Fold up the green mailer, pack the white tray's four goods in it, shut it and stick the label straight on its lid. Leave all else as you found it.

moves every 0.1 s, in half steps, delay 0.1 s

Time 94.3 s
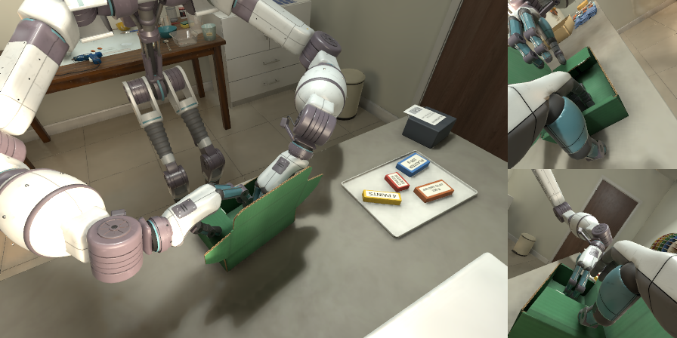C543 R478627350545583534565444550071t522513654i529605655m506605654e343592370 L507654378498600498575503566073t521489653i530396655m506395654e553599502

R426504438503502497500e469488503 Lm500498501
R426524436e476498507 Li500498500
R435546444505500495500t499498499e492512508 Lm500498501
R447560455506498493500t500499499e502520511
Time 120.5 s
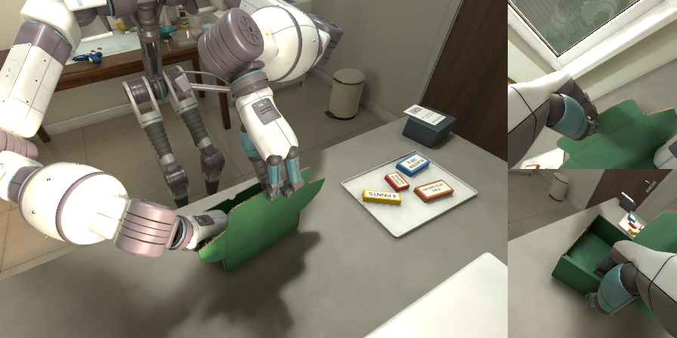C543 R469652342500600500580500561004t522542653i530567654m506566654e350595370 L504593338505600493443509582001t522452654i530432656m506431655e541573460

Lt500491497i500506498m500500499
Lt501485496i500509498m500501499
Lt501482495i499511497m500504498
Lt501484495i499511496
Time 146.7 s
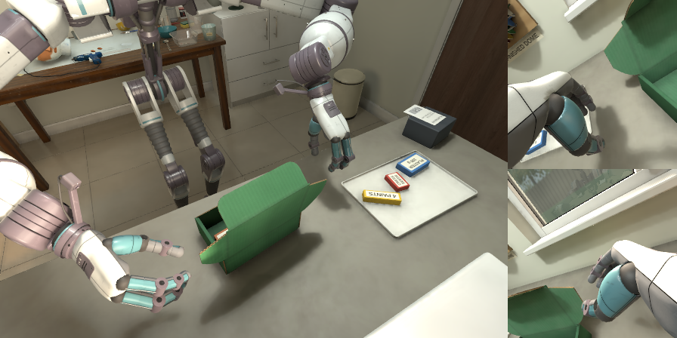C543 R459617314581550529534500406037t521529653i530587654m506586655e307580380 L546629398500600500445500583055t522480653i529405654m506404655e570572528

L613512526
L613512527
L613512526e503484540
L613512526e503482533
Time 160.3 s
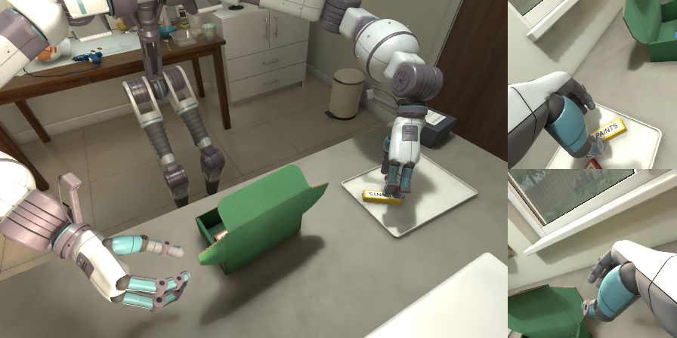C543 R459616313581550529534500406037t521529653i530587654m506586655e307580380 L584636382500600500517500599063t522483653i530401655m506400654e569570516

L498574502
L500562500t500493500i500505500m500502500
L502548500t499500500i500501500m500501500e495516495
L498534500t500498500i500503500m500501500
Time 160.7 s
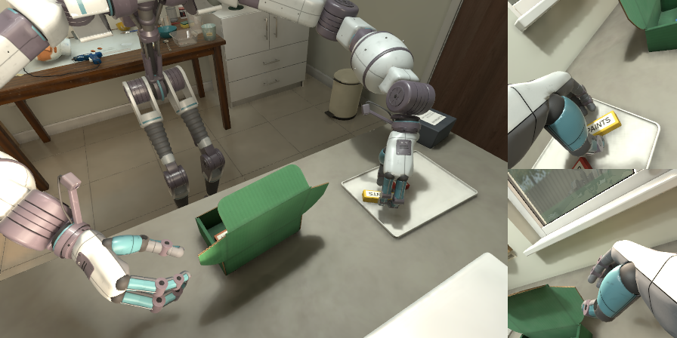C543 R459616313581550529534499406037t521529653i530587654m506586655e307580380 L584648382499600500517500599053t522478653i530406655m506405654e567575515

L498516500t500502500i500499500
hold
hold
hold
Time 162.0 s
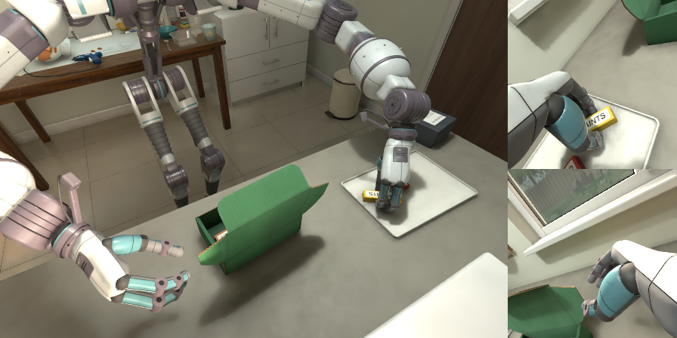C543 R459616314582550529534499406037t521529653i530587654m506586655e307580380 L583653382500600500517500599034t522470653i529417655m506417654e567577514

Lt500496500i500505500m500505500
Lt500496500i500505500m500505500
Lt500498500i500502500m500501500
Lt500491498i500505498m500501499
Lt501485496i500509497m500503498
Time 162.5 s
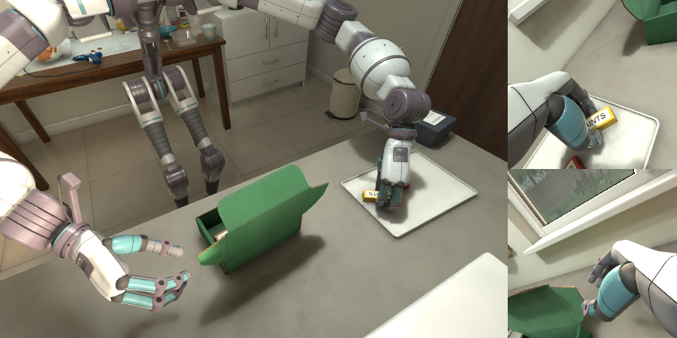C543 R459616314582550529534499406037t521529653i530587654m506586655e307580380 L583652382500600500517500599027t522469654i529421655m506421655e567577514

Lt501483496i500510497m500504498
Lt501483496i500512497m500506498
hold
hold
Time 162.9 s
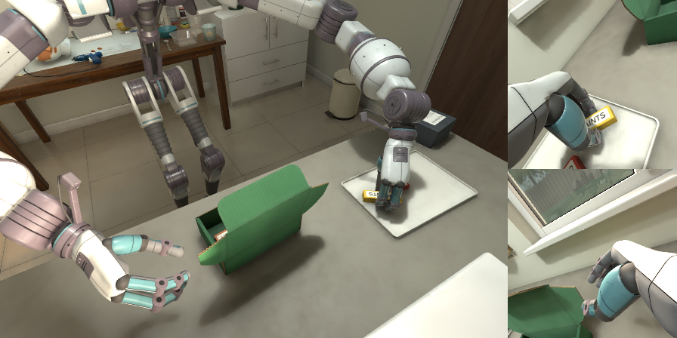C543 R459616314582550529534499406037t521529653i530587654m506586655e307580380 L583653382500600500517500599025t522466653i530421655m506421654e567577514

L500488500
L500470500
L502436500
L496410501500498500500
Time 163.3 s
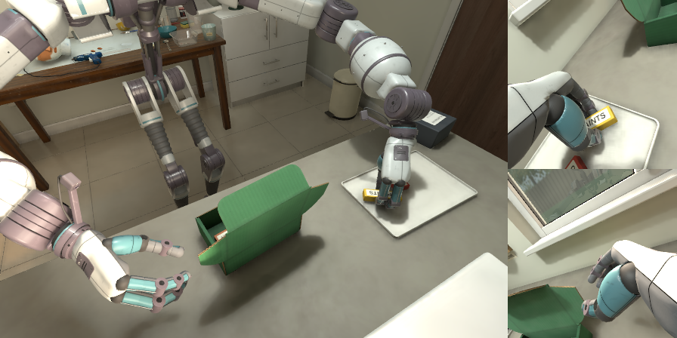C543 R459616314581550529534500406037t521529653i530587654m506586655e307580380 L583650382500600500517500599025t522467653i530422655m506421654e567576514

L479402503500492500500e516452520
L451418507500486500500e516454528
L422446511500478500500e513466534
L400474514500472500500e509482533
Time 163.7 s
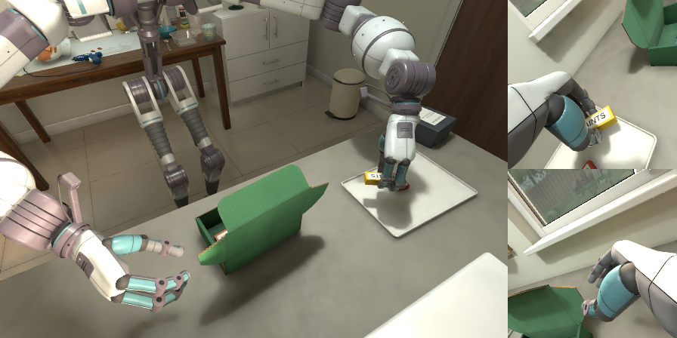C543 R459616314582550529534499406037t521529653i530587654m506586655e307580380 L579632382500600500511500599025t521467653i530422655m506421654e570567519

L388490516500468500500
L386494515500468502500
L386496515500468502500
L388494516500468502500
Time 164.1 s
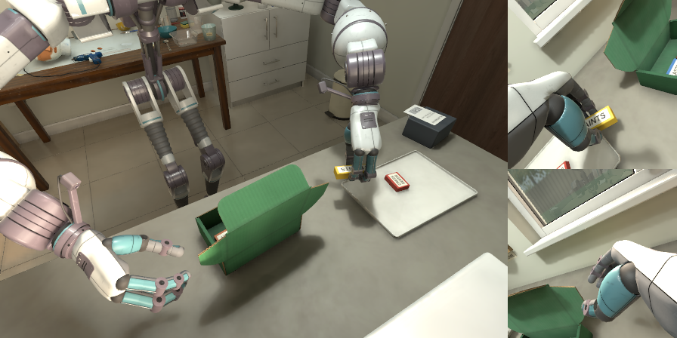C543 R459616314582550529534499406037t521529653i530587654m506586655e307580380 L557629385500600500490500600025t521467653i530422655m506421654e571566524

L386496513502468502500e494516474
L386498507502468500500e489518457
L385498491500472500500e482524434
L389498475500476500500e476528417
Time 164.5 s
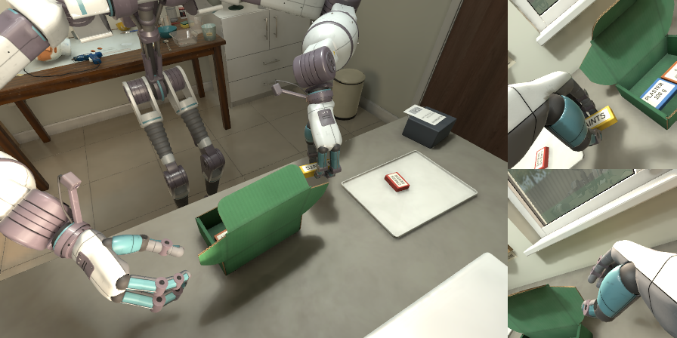C543 R459616314581550529534499406037t521529653i530587654m506586655e307580380 L534628388500600500468500595025t521467653i530422655m506421654e570569519

L395504456502482500500e468528398
L401504441502486500500e461526391
L405504431502490500500e453522389
L407506430500492500500e449522392
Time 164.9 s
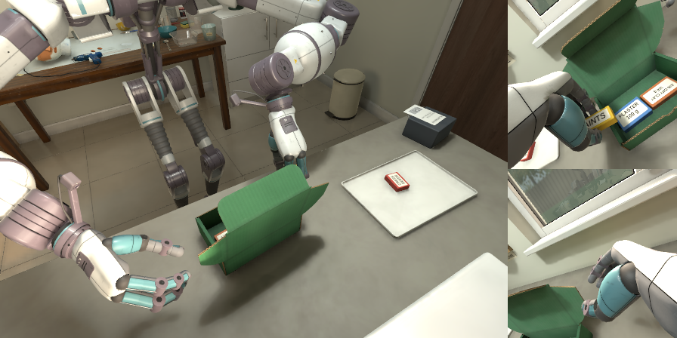C543 R459616314582550529534499406037t521529653i530587654m506586655e307580380 L512628380500600500454500589025t521467653i530422655m506421654e564575501

L409506430500492500500e444518395
L409508430500492500500e439518398
L410504428498492500500e432514401
L415510432498492500500e430516408
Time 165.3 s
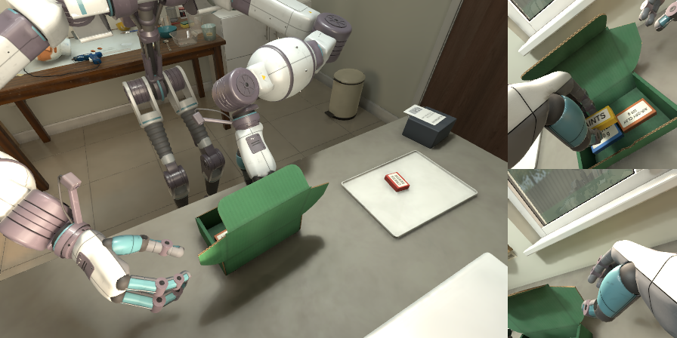C543 R459616314581550529534499406037t521529653i530587654m506586655e307580380 L494630365499600500449499586025t521467653i530422655m506421654e552579479

L438530449e443520436
L464554467500496500500e460528466
L489568483e476532490
L500570492498500500500e485534503
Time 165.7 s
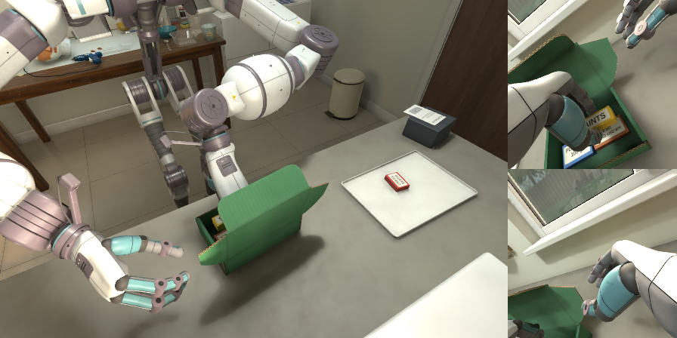C543 R459616313582550529534500406037t521529653i530587654m506586655e307580380 L480636354499600501445499584025t521467653i530422655m506421654e541583465

L502552498e492524506
L502534500
L500514500
hold
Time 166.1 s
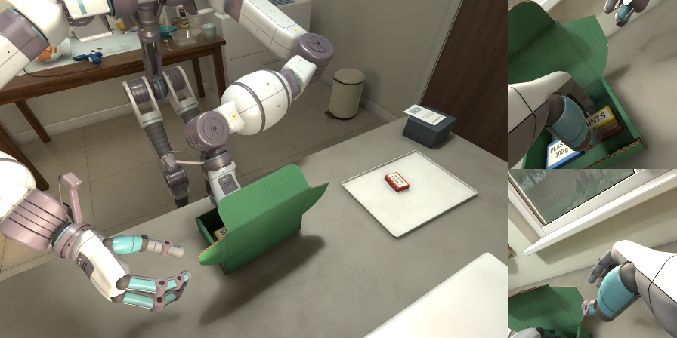C543 R459616314581550529534499406037t521529653i530587654m506586655e307580380 L480647353500600500445500584025t521467653i530422655m506421654e538588465

hold
hold
Lt501492498i500506498m500503499
Lt501500500i500501500m500501500
Lt500501500i500499500m500499500
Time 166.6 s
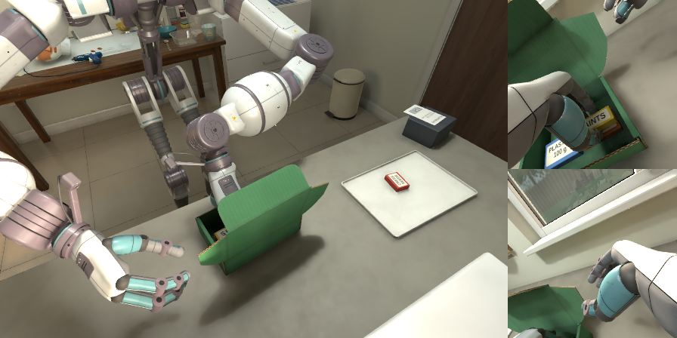C543 R459616314582550529534499406037t521529653i530587654m506586655e307580380 L480648353500600500445500584026t521467653i530422655m505421654e538589465

hold
Lt499500500i500499500m500498500
Lt500501500i500499500
Lt500504500i500495500m500495500
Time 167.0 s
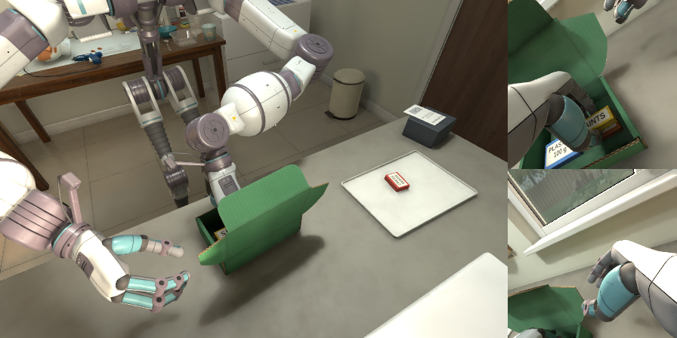C543 R459616314582550529534499406037t521529653i530587654m506586655e307580380 L480648353500600500445500584029t521469653i530420655m505419655e538589465

Lt500508500i500489500m500491500
Lt500506500i500491500
Lt500503500
Lt500499500
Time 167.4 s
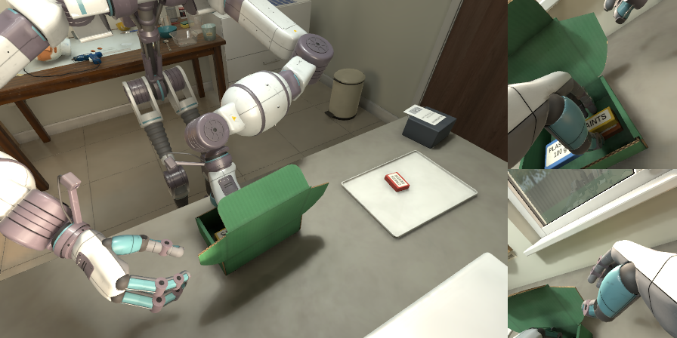C543 R459616314582550529534499406037t521529653i530587654m506586655e307580380 L480648353500600500445500584045t521476653i530410655m505411655e538589465

hold
L500494500
L500482500
L502456502
L503424507e515464495
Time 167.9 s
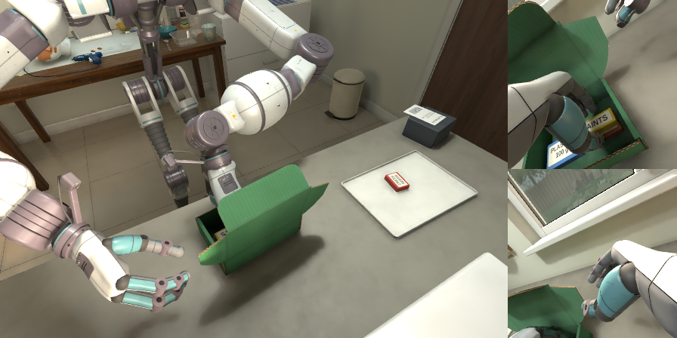C543 R459616314582550529534499406037t521529653i530587654m506586655e307580380 L480645353500600500445500584044t521474653i530410655m505410655e538588465

L518414520500506498500e532454511
L546430541501514496500e555456545
L574460562499522496500e574466580
L590480574499526496500e581472604
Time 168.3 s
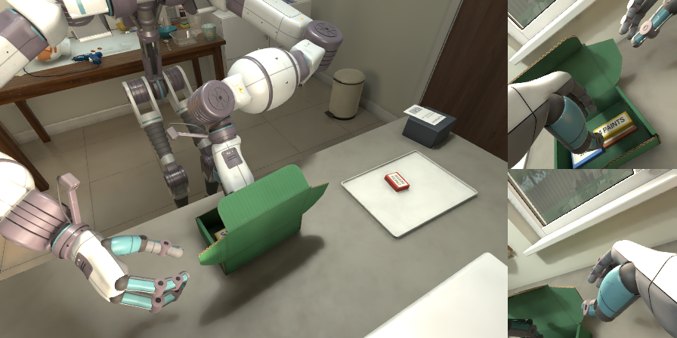C543 R459616313582550529534499406037t521529653i530587654m506586655e307580380 L486630359502600499451502587044t521474653i530410655m505410655e545580469

L595492577499528496500e576476618
L593492576499528496500e569472622
L593494576501528496500e560470624
L594496575501528496500e553468627
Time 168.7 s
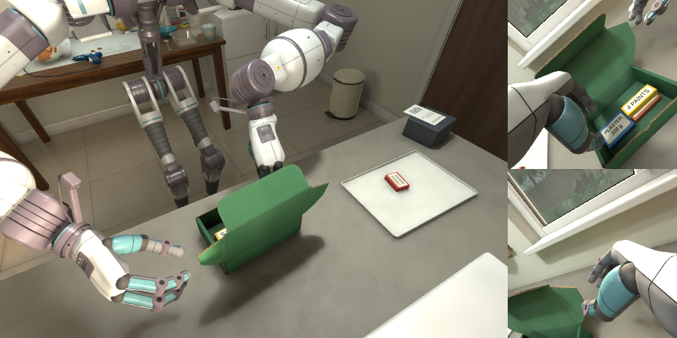C543 R459616314582550529534499406037t521529653i530587654m506586655e307580380 L505628374505600497469505595044t521474653i530410655m505410655e560575492

L598498567499532496500e544466625
L599502559499536496500e535464617
L598504547497538493500e527464600
L591506533497538493500
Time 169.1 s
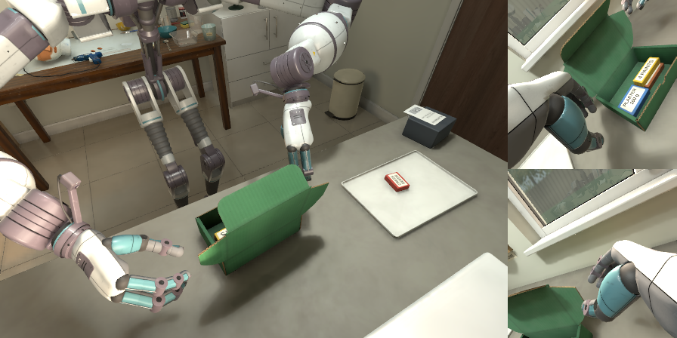C543 R459616314582550529534499406037t521529653i530587654m506586655e307580380 L525627388508599494492506600044t521474653i530410655m505410655e569568516

L585508521499540494500
L581510512499540494500
L580512510497540493500
L578512509497540493500
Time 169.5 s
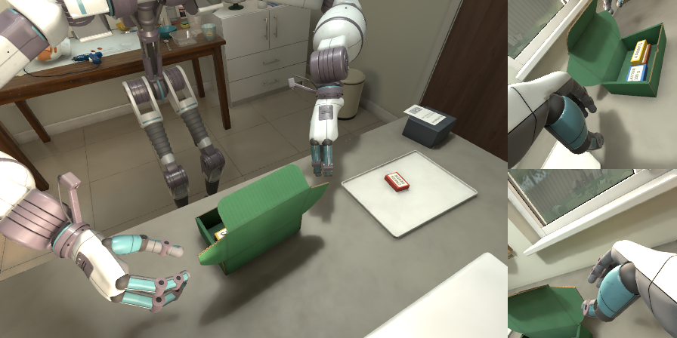C543 R459616314582550529534499406037t521529653i530587654m506586655e307580380 L542629392511599490521508597044t521474653i530410655m505410655e572562530

L580510510497540493500
L578510507497540493500
L578510507497540493500
L578512509498540491500e498512491
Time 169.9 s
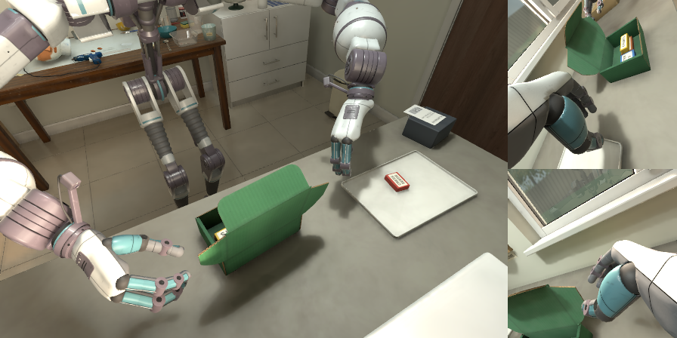C543 R459616314582550529534499406037t521529653i530587654m506586655e307580380 L558631394513598484548508587044t521474653i530410655m505410655e573560533

L576512509498540491500e497514487
L576510507497540493500e497516479
L576512509497542493500
L578512509498540491500
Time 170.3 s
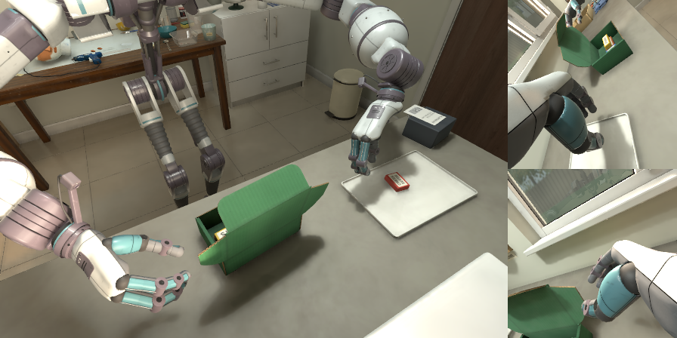C543 R459616314581550529534499406037t521529653i530587654m506586655e307580380 L574633395512597478571507570044t521474653i530410655m505410655e572563531

L578510507498540491500
L578512507498540489500
L578514507500540490500e489506438
L578512507500540490500e489498430
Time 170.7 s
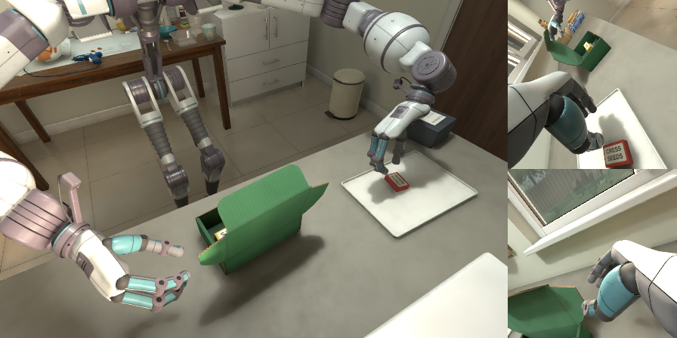C543 R459616314581550529534499406037t521529653i530587654m506586655e307580380 L590635397510596472589504546044t521474653i530410655m505410655e571567523

L560506505500532492500e491494439
L532506503
hold
hold
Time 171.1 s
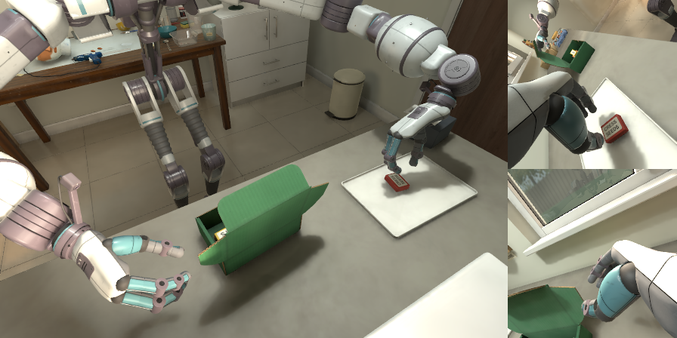C543 R459616313581550529534500406037t521529653i530587654m506586655e307580380 L600636398508595470595501530044t521474653i530410655m505410655e569567512

hold
L500500500
L500502500t500501500m500499500
L500508500t500504500i500496500m500496500
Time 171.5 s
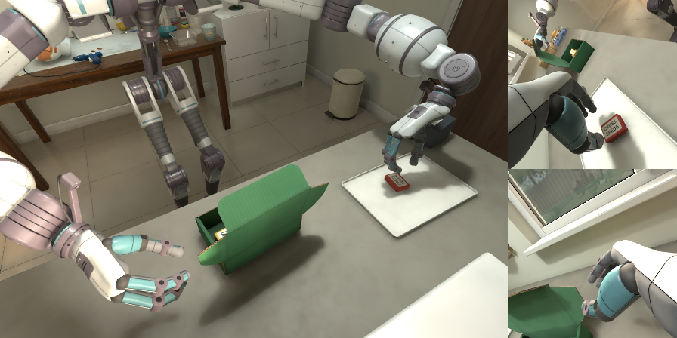C543 R459616314582550529534499406037t521529653i530587654m506586655e307580380 L600636398509595470595500530044t521474653i530410655m505410655e569567512

L500516500t500508500i500492500m500492500
L500520500t500509500i500491500m500491500
L500520500
L500520500
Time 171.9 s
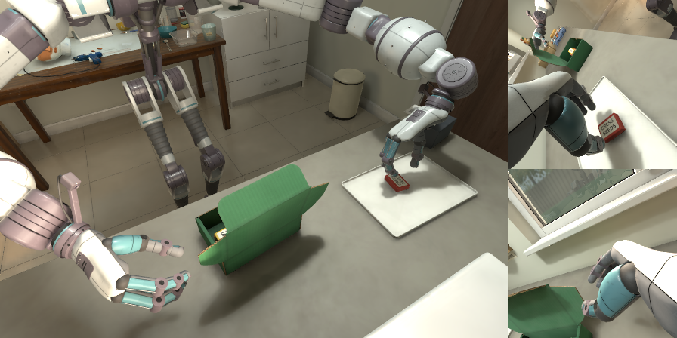C543 R459616314581550529534499406037t521529653i530587654m506586655e307580380 L600639398509595470595500530060t521482653i530402655m505402655e569568512

L500520500
L500520500
L500522500
L500532500
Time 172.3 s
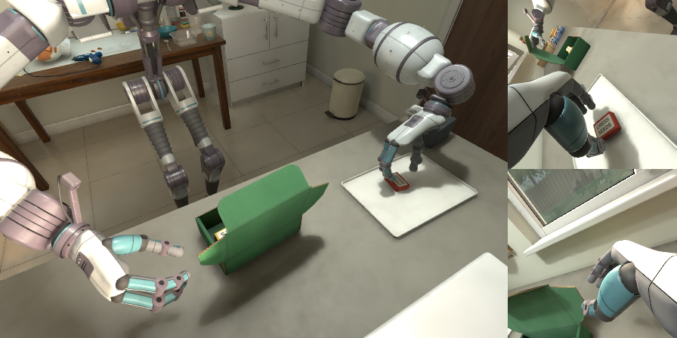C543 R459616314581550529534499406037t521529653i530587654m506586655e307580380 L600643398509595471595500530064t521484653i530400655m505400655e568570511

L500542500
L500544500
L500534500e494510490
L498518500e499502494
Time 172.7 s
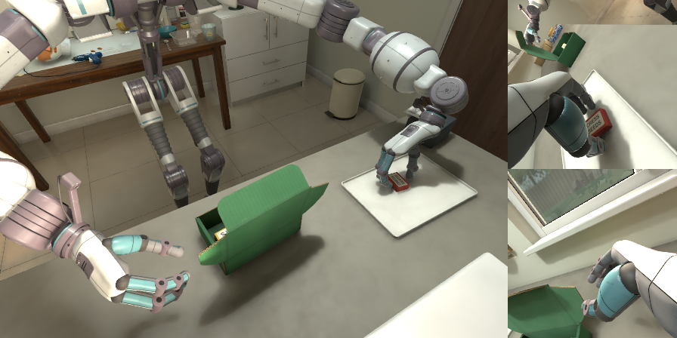C543 R459616314581550529534499406037t521529653i530587654m506586655e307580380 L600651398509595471595500530064t521484653i530400655m505400655e566574509

hold
hold
Li501499500
Lt500496500i501502500m500502500
